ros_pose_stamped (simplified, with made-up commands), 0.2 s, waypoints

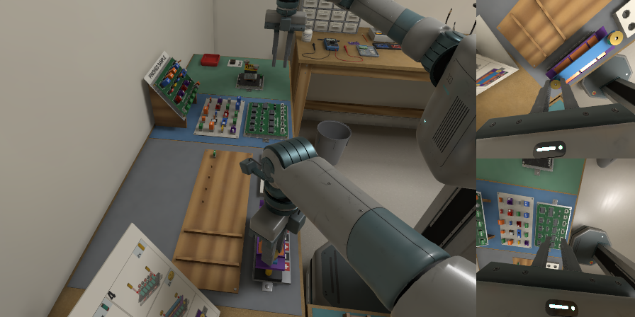R 557 -317 235, 1 1 -100, -100 -7 -1, 28. L 510 353 107, 0 0 -100, -46 -89 0, 25. Base. Camera 539 695 669, 11 -74 -67, -98 -17 3
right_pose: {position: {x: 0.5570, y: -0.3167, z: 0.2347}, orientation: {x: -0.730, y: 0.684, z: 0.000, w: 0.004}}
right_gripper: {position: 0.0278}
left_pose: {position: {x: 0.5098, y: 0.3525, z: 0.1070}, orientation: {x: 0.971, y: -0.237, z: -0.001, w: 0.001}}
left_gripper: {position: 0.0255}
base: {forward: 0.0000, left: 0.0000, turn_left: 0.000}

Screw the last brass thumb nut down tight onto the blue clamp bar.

right_pose: {position: {x: 0.5570, y: -0.3165, z: 0.2347}, orientation: {x: -0.730, y: 0.684, z: 0.000, w: 0.004}}
left_pose: {position: {x: 0.5096, y: 0.3530, z: 0.1069}, orientation: {x: 0.970, y: -0.241, z: -0.002, w: 0.001}}
left_gripper: {position: 0.0405}
base: {forward: 0.0002, left: 0.0000, turn_left: 0.000}
